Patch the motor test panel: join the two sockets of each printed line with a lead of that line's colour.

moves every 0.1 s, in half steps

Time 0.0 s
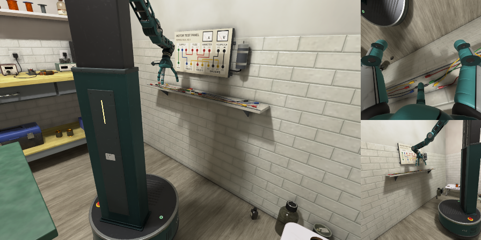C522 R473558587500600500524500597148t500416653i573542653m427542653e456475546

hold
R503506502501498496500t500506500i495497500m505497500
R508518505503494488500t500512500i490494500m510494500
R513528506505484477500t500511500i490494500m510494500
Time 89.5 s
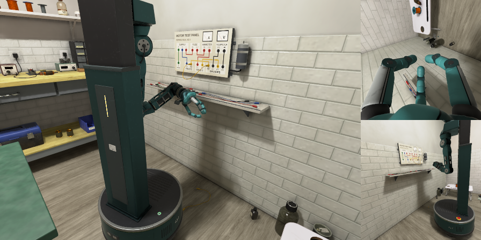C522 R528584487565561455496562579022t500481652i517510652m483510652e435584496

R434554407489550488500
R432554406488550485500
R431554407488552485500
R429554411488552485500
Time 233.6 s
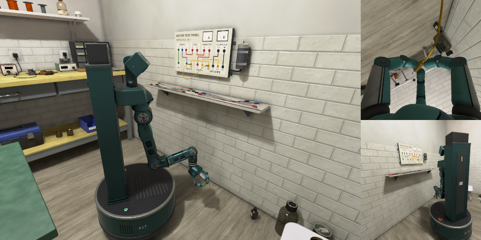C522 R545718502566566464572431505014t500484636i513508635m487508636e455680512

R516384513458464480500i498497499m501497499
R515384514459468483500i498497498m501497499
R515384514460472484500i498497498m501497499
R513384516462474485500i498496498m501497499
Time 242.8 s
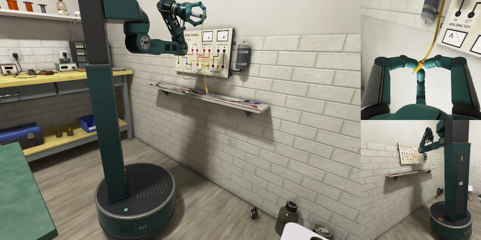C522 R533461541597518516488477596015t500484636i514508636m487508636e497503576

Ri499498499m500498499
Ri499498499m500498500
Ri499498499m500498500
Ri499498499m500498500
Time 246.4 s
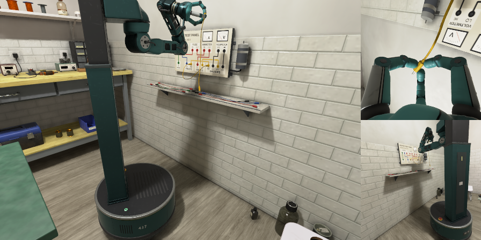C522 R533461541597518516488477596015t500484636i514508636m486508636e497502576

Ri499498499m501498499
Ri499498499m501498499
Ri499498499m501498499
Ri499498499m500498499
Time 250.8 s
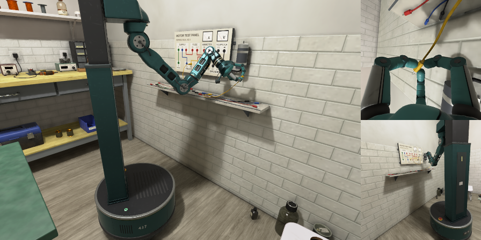C522 R590543526587549498521467592014t500484636i513508636m487508636e500556529

R532580476499508523500i498497498m501497499
R532580480503510528500i498497498m502497499
R530580484508514532500t500504497i498497498m502497498
R525578488513518535500i498497498m501497498
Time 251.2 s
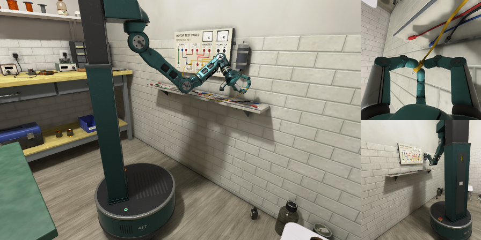C522 R597561521576564492533471590014t500484636i513508636m487508636e505552526

R514572490516522537500t500503498i498497498m501497499
R501562491514522533500i498497498m501497499
R494550494510516525500i498497498m501497499
R492538497506510516500i499497499m500498499
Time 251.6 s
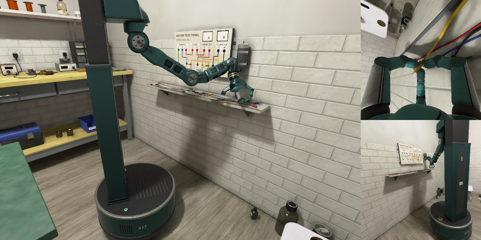C522 R599576519557581489553473580014t500484636i513508635m487508636e514541525

R496528499505504508500i499498499m500498499
R498520499t500502499i499498500m500498500
R498512499i499498499m500498499
R499506502500500500500i498499499m503498499
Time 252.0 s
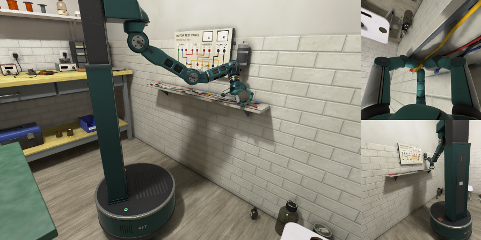C522 R598581519553584490557474578014t500484636i513508636m487508636e514541525

hold
Ri497498498m503498498
Rt500503498i496498498
R501504498m504498497
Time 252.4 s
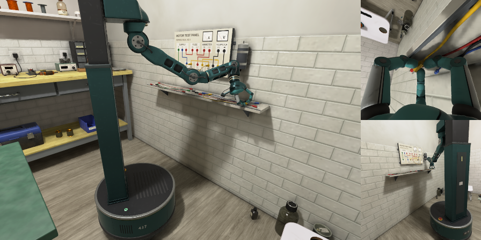C522 R598581519553584490557474578014t500484636i513508635m487507636e514541525

R506500494
R511498490t500503499
R516500487i497498499m502499499
R515500488t500503499i498499499
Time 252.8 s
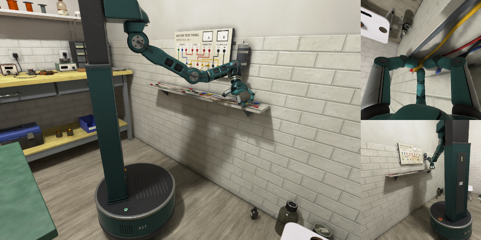C522 R599581518552585490557474578013t500484636i513507635m488507635e516539524

R509502494t500500499i501500500m499501500
Rt500497500i504502501m496503501
Rt500495500i505503501m494503501
Ri505503501
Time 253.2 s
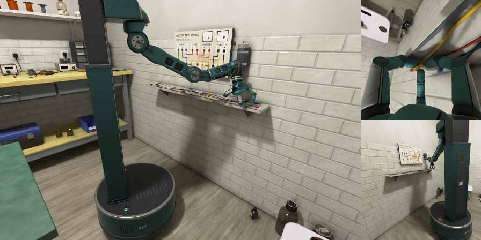C522 R601581516552585490557474578019t500482636i515509636m484509636e517537524

Rt500496501
Ri503502501
Rt500497502
hold
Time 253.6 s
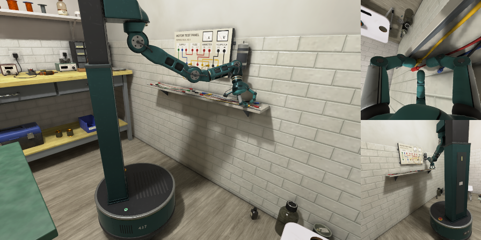C522 R601581516553584490557474578025t500479636i518510636m482510637e517537523

hold
hold
hold
R500500500
R500496500
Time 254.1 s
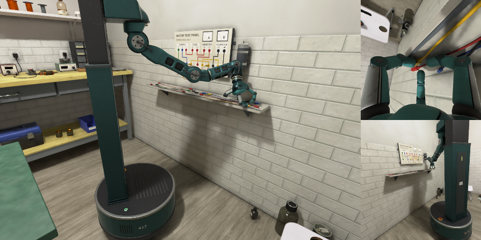C522 R601581516552585490557474578026t500479636i519511637m482510637e517537524

R500488500499498497500t500496501i503502500m498501499
R496476502497496493500i502501500m498501500
R491464503495492490500t500499499
R483450503491486485500t500501499
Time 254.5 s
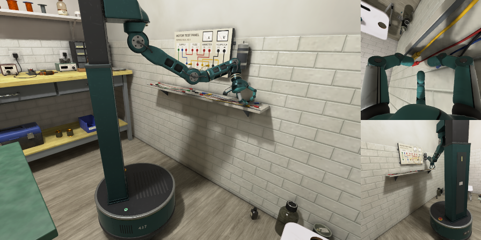C522 R600576517556582490553473580031t500475637i521512637m480511636e514541524

R482444502490484482500i499500500
R482446502490486482500
R486460503493490486500
R493480503
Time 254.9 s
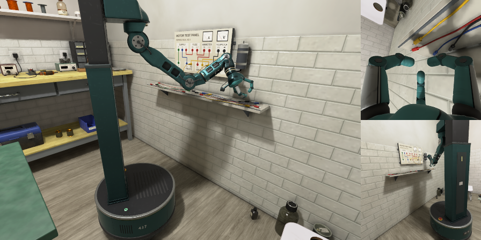C522 R597565517567574491541473587030t500476636i520512637m480511637e509549524

R500496500498498499500
R501500498
hold
Rt500499502i501501502m498501502
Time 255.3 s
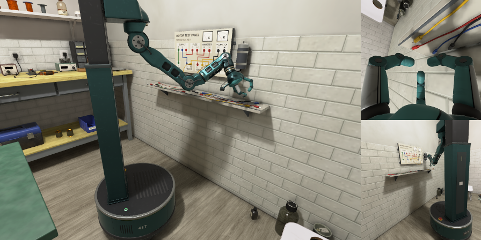C522 R597564517567573491540473587030t500476636i520512637m480512637e508549525

Rt500487510i511507510m488507510
Rt500466517i530517517m470517517
Rt500453514i542524514m458524514
Rt500456505i537521505m463521505
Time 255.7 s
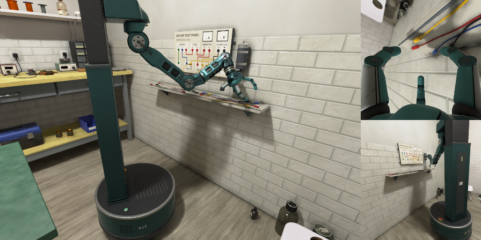C522 R597564517567573491540473587112t500435655i555532655m445532655e508549524

Rt500472498i525514498m475514498
Rt500488498
hold
hold
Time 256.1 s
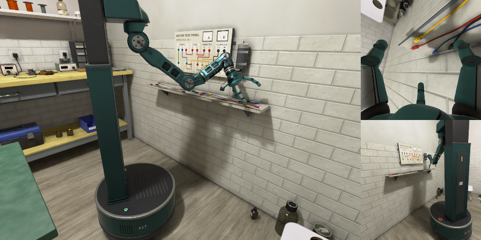C522 R597564517567573491540473587148t500416653i572542652m428542652e508549524

hold
R499500502496496499500t500510500i495497500m505497500
R499502502490490501500t500513500i490494500m510494500
R499502504482482502500i490494500m511494500
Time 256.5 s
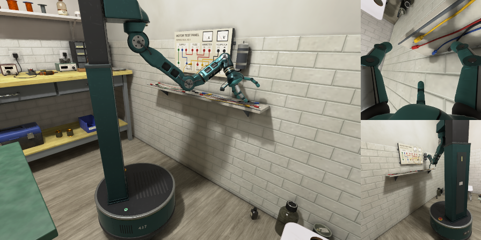C522 R597565518568573491537476590136t500425653i567539653m433539653e508550525

R500502507475476505500t500507500i490494500m510494500
R499502509464468508500t500505500i490494500m510494500
R496500509457462510500t500504500i490494500m510494500
R495500508448460514500t500505500i490494500m510494500
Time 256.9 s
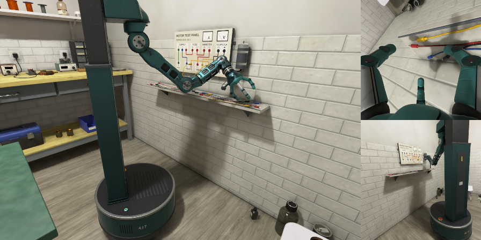C522 R596565519566574488516501599111t500433653i554531653m446531652e505552527

R494500506440458518500t500507500i490494500m510494500
R493502503438458522500t500508500i490494500m510494500
R494502498440462523500t500509500i490494500m510494500
R496498495440464523500t500509500i490494500m510494500
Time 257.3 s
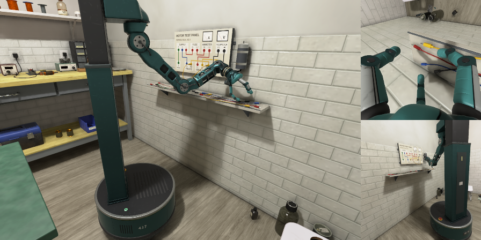C522 R595565519559575471480548585083t500444653i541523653m460523653e500556530

R498498496443466522500t500509500i490494500m510494500
R501496498447470518500t500508500i489494500m510494500
R501496498454476515500t500511500i489494500m511494500
R503498499464482512500t500512500i489494500m511494500
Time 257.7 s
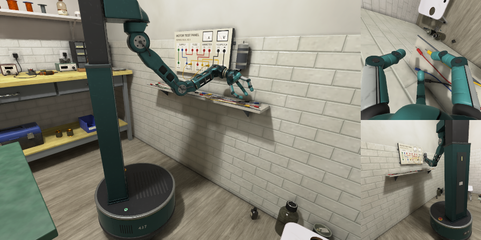C522 R595564518556570456457571556055t500456653i528516653m472516653e497559530

R503498502473486509500t500513500i489494500m511494500
R502500504482490505500t500513500i490494500m510495500
R501502503489492502500t500514500i495497500m505497500
R499508502494496501500t500514500i497498500m503498500
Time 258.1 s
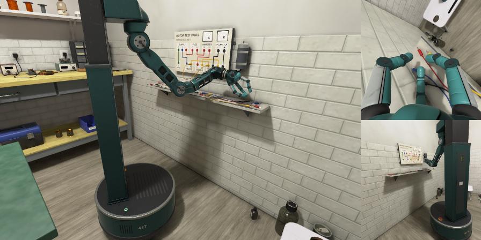C522 R595564518557566451450575543029t500474653i518510653m482510653e495560531

R500510500t500504498i494496497m506496497
R502512501t500509495i486492493m514492493
R500512500t500503500i501500500m499500500
R500512500
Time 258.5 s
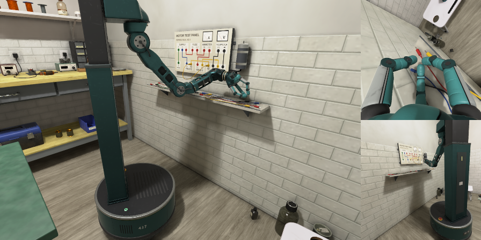C522 R595567519557566451450575543014t500482651i512507650m488507650e495560530

R500514500
R500514500
R500514500
R500512500
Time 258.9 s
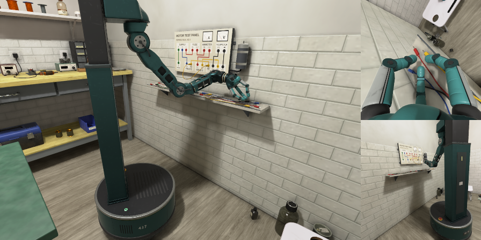C522 R595570519557566451450575543022t500481653i517510652m483510652e494561530

R500512500
R500512500
R500512500
R500510500
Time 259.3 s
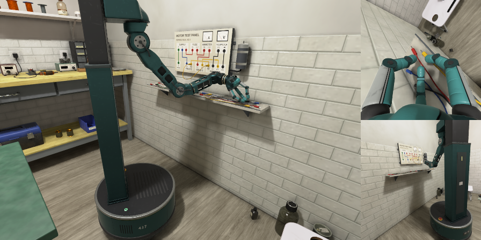C522 R595572519557566451450575543022t500481653i517510652m483510652e494561530

R500508500
R500506500
R500504500
hold
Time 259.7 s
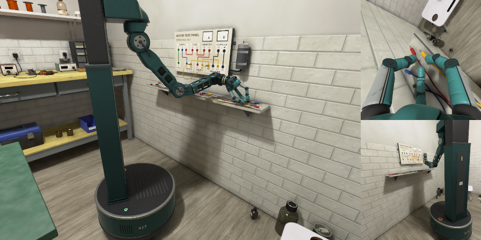C522 R595573519557566451450575543022t500481653i517510652m483510652e494562530

hold
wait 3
R505506489
R511514479497498501500
R511522479
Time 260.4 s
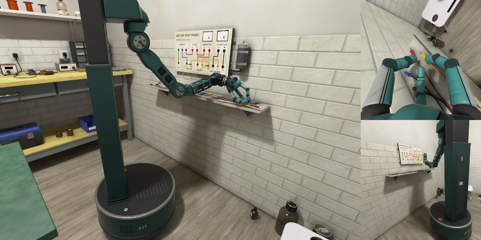C522 R596575516557566451450575542022t500481653i517510652m483510652e494562529

R510524488t500501500i498499500m502499500
R510516499t500503499i497498499m503498499
R511506509t500502500i499499500m501499500
R505510510t500505500i497498501m503498501
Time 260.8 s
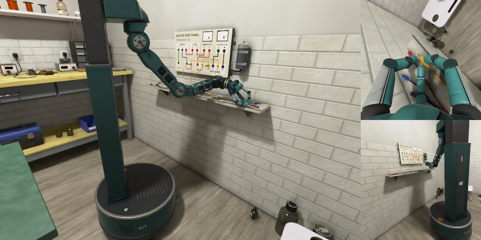C522 R599578516557565451450576542017t500483652i514508652m485509652e495561529

R502512504i501501501
R500510500t500505500m504498500
Rt500501500i499500500m501499499
Rt500507497i491495496m510494495
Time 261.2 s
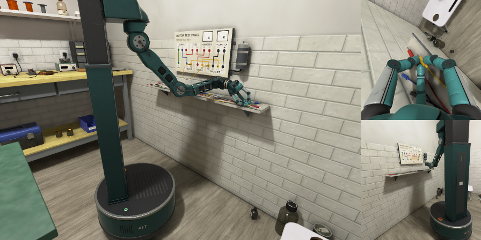C522 R599579516558565451450576542010t500488652i512507652m487507653e495560529

Rt500514492i482489489m519489488
Rt500519488i475486482m526485481
Rt500513492i476486483m525486482
Rt500507495i477487484m522487484
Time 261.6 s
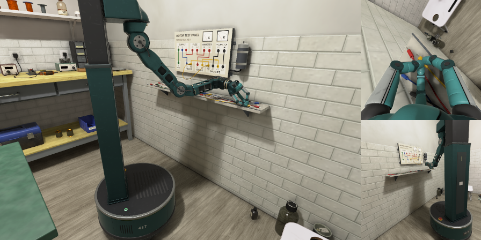C522 R599579516558565451450576542000t500500646i510506651m491505651e495560529

Rt500506496
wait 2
R500502500t500504498i479488487m519489487
R500500500t500496502i489494494m510494494
Rt500486505i500500499m498501500
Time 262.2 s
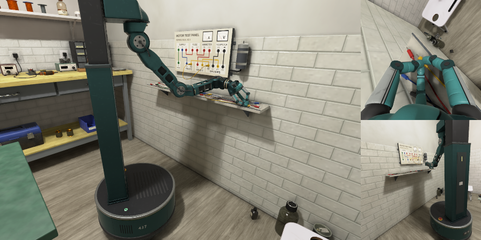C522 R599579516557565451450576542000t500499647i511506652m491505651e495560529

R501500498502500501500t500483506i504503501m494504502
R501500498507500507500i505503501m493504502
R502500497511502512500
R502500497508502510500i505503501m496502501
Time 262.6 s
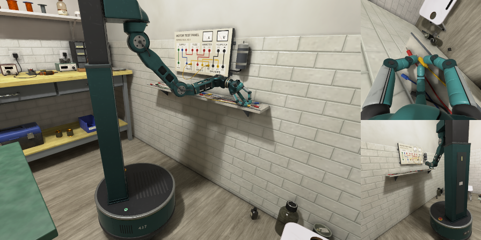C522 R599578516555569453447572544016t500483652i513508652m486508652e497559529

R499504497t500503500i500500501m501500501
R498506499t500505500i497498501m504498500
R498508499t500505500
R500510500t500505500i496498500m504497500
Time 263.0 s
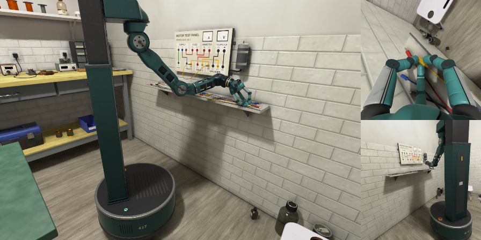C522 R599579516553572454446570546011t500487653i512507653m487507653e497559528

Rt500504498i494497497m506497497
Rt500509494i486492491m514492491
Rt500514491i479488485m521488485
Rt500512493i479488486m522488486
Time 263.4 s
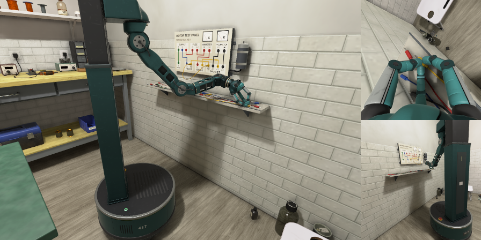C522 R599579516553571454446570546004t500494648i511506652m489506652e497559529

Rt500511494i475486482m525485482
Rt500509495
R500506500t500508495
R500506500t500505497i478487485m521488485
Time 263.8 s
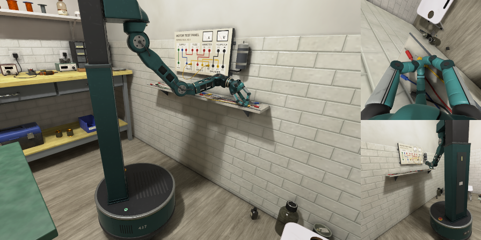C522 R599579516553571454446570546000t500500646i510506651m490506651e497559529

Rt500501500i483490490m516490490
Rt500499501i486492492m514492492
hold
Rt500501499i484491490
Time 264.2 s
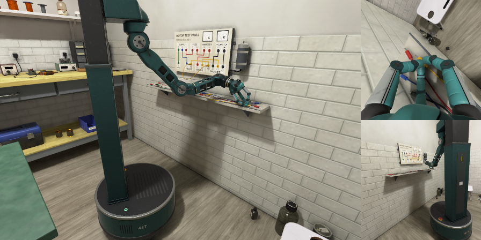C522 R599579516553571454446570546001t500498647i511506652m490506651e497559529

R498498499t500502498i483490489m516491490
R496490495502502501500t500503498i482490489
R492484490500512500500t500502499
R487484487500520500500t500500501i485491491m513493493
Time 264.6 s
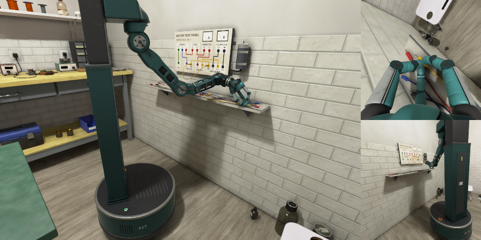C522 R598578515552572454446569548000t500499646i511506652m491505651e498559529

R482494484500514500500
R482500484500506500500
R487502487i485491491m512493493
Rt500499500i486492492m511494494
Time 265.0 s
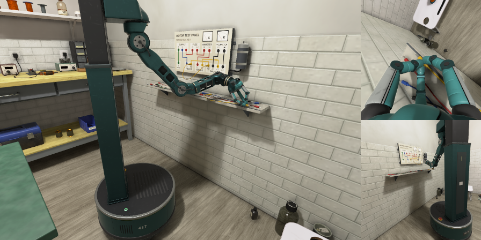C522 R594576511547572449450569552000t500498647i511506652m491505652e497559528

Ri487492492m510495494
Rt500498501i488492493
Rt500497502i491495495m508496496
R500500500t500496502i492495496m506496497
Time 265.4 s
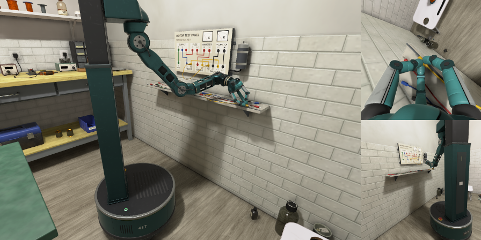C522 R594576511547572449450569552002t500496649i511507652m490506652e497559528

hold
Rt500499500i490494494m509495495
Rt500503498i487493492m511493493
R500506500t500505497i485491491m514492491
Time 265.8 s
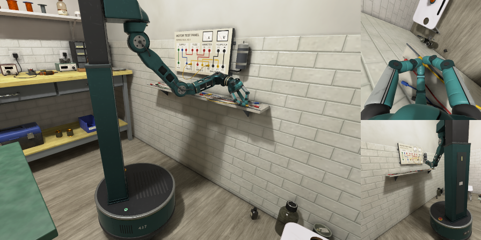C522 R594577511547572449450569552003t500495649i511506652m490506652e497559528

R500510500t500506497i483490489m516491490
R500512500t500508496i480488487m519489487
R500512500t500505498i483490489m516491490
R500514500t500502499i485491491m514492491
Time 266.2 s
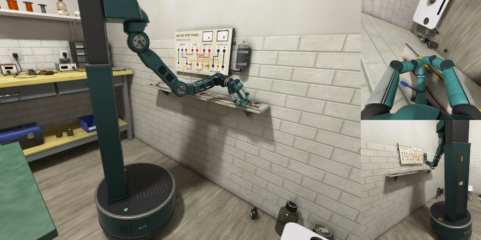C522 R594578511548572449451570552001t500497648i510506652m491505651e497559528

R500516500t500505497i481489488m518490488
Rt500505497i482490488m517490489
R500516500
Rt500504497i483490489m516491489
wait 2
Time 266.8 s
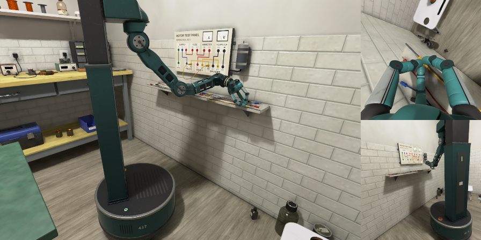C522 R594578511548571449451570552000t500497647i510506652m491505651e497559528

R500510500t500505497i481489488m518490489
R500504500t500507496i480488486m519489487
R500498500m520489487
R500492500
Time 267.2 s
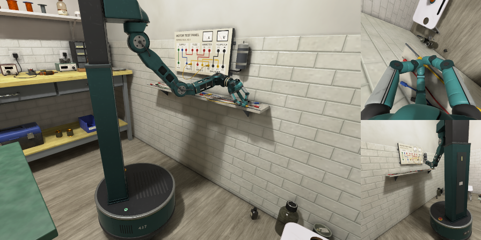C522 R594578511547572449450569552000t500498647i510506652m491505651e497560528

R500492500
hold
Rt500506497m519489487
Ri480489487
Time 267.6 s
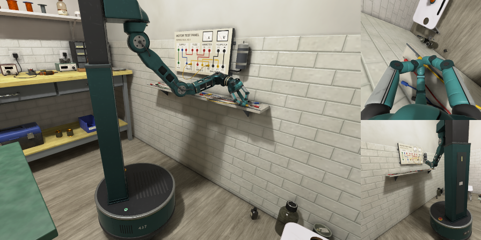C522 R594577511547572449450569552000t500498647i510506652m491505651e497559528

Rt500505497
Ri481489487m518490488
Rt500503498i482489488m516491489
Rm516491490
R502500501t500502498i483490489
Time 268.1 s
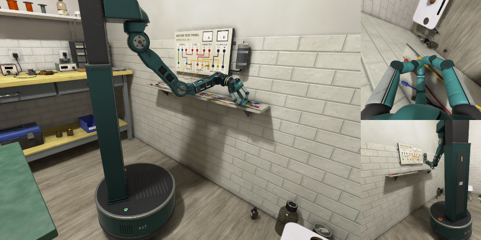C522 R594577511547572449450569552000t500499647i510506652m491505651e497559528

R509500508500498500500
R517502518500496500500
R521508523500496500500t500503498i482490488m517490489
R522510521t500504498
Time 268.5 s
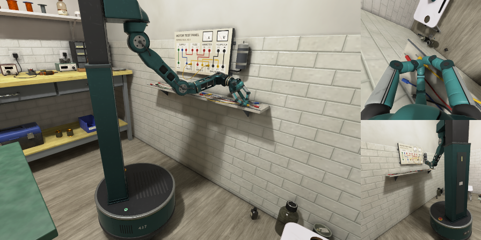C522 R597577514548572450449569551000t500498647i510506652m491505651e499557530

R513508513t500499500i487493492m512493492
Rt500490504i497498498m502499498
R500500500t500485505i505503500m495503500
R500500500t500486505i506503501m494504501
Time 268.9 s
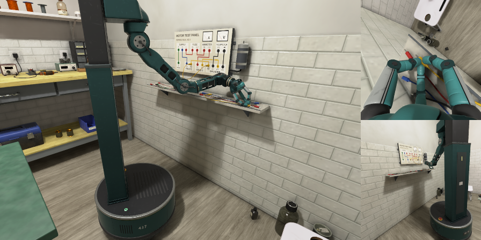C522 R599578516549572450449569551005t500492649i511506652m489506651e500555531

Rm494504501
Rm497502501
hold
hold
hold
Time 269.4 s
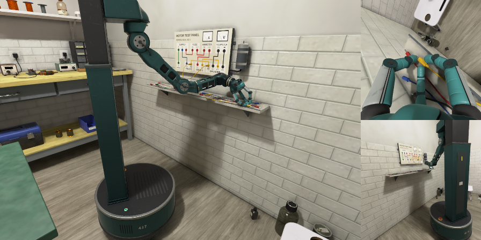C522 R599578516549572450449569551020t500482653i515509652m484509652e501555531

R500500500498500499500
R497502501493498493500
R496504502487496487500t500504500i498499500m502499500
R496506502t500506500i496498500m504498500
